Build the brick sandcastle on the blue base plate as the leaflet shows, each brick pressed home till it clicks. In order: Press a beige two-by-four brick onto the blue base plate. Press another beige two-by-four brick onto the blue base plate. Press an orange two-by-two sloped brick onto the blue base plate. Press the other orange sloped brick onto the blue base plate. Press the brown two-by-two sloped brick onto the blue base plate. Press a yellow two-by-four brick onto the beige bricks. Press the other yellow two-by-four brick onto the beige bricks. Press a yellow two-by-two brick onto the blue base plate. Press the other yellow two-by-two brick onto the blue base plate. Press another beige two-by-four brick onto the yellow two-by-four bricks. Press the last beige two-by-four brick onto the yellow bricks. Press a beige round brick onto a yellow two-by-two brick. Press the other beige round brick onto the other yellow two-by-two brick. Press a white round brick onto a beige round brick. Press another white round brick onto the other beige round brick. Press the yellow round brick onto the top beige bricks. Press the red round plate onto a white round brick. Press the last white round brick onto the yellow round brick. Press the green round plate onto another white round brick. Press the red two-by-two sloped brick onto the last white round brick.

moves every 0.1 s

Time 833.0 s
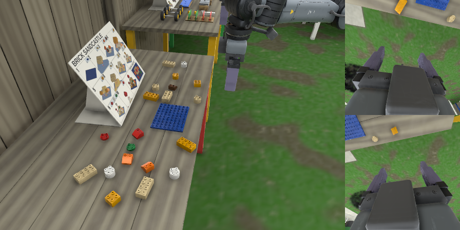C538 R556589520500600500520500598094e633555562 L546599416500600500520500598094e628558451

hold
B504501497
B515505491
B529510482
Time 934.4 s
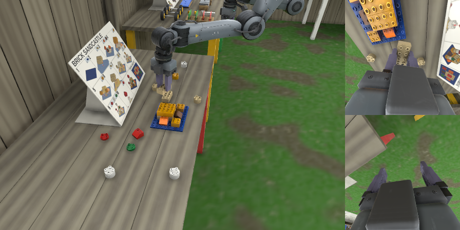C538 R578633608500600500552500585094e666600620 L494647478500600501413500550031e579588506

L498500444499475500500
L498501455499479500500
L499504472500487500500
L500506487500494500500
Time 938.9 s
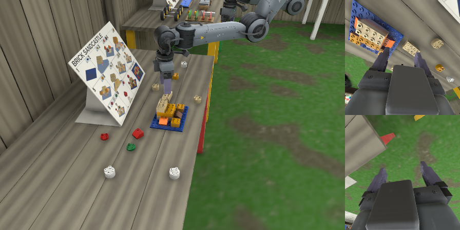C538 R578633608500600500552500585094e666599620 L496646481500600500486500599070e583591505

L504521527500539500500
L503525520500529500500
L501524513500518500500
L500515505501509500500
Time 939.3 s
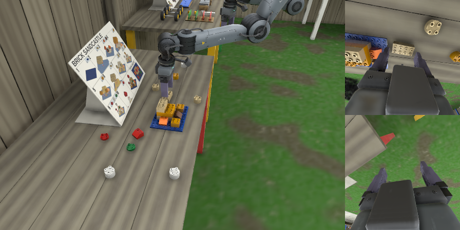C538 R578633608500600500552500585094e666600620 L497656489500600499524500597070e585592508

L500505501
L500501500
hold
hold
hold
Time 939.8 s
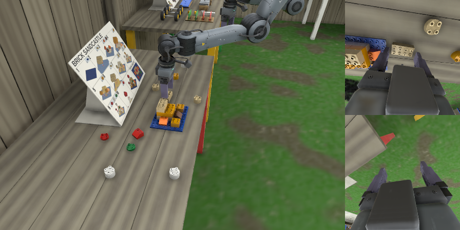C538 R578633608500600500552500585094e666600620 L497657489500600500526500597070e585592508

L500502500500499500500
L501506500
L501510500499499500500
L500512500499499500460
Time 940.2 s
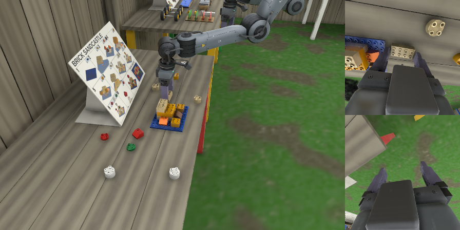C538 R578633608500600500552500585094e666600620 L498661489500600500525500597070e585592507

L500509500500500500460
L500505500500500501460
L500502500500500500460
L500503500500500500490
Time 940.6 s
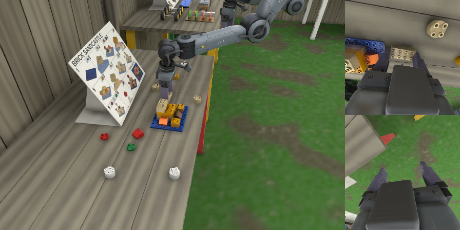C538 R578633608500600500552500585094e666599620 L497662489500600500525500597063e585592507

L500503500500500500490
L501503500500500500490
hold
hold
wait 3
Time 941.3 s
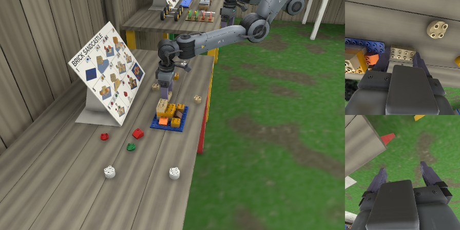C538 R578633608500600500552500585094e666600620 L497662489500600500525500597063e585592507

L502492500
L502480498
L502465489
L502458478500499500500
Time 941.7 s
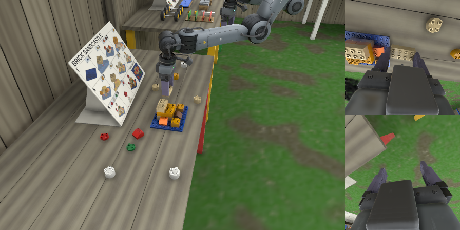C538 R578633608500600500552500585094e666600620 L498651486499600500524500597063e586593507

L504465464500498500500
L507478453500497499500
L508490448500497499500
L507498450500498500500
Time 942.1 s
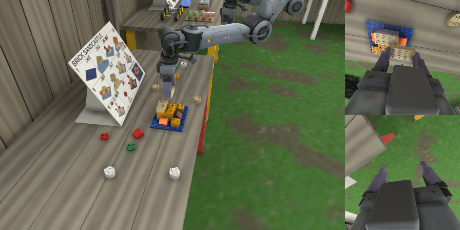C538 R578633608500600500552500585094e666600620 L501643465500600500521500598063e584591501

L505502461500498500500
L504506473
L502513486
L501517496
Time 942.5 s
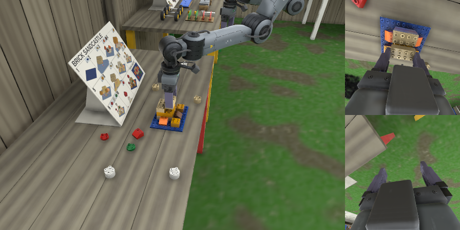C538 R578633608500600500552500585094e666600620 L502647455500600500519500598063e583588495

L500513500
L500506501
L499501500
hold
hold
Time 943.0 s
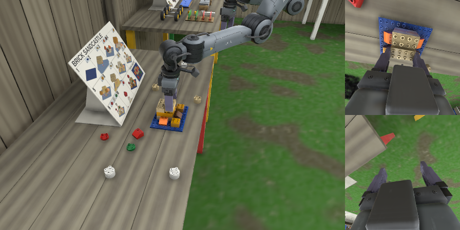C538 R578633608500600500552500585094e666600620 L502649455500600500519500598063e583588495

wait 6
L499500500
L498501501
L498502501
L500504500
